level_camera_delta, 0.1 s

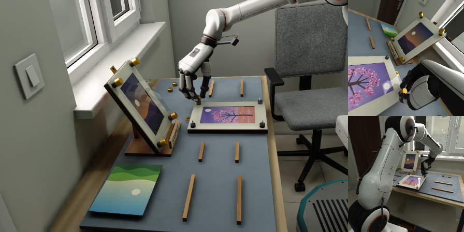R 36 561 1219, 2 100 0, -88 2 -47, 13, tips 21 48 177, 34 80 178, 9 83 177, -14 61 80, -31 59 72. Base. Camera 632, -5 47 88, 99 10 0

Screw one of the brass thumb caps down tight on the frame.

R500501499501533502487t502516495i499494498m500493498r500500500l501500500 B500500500
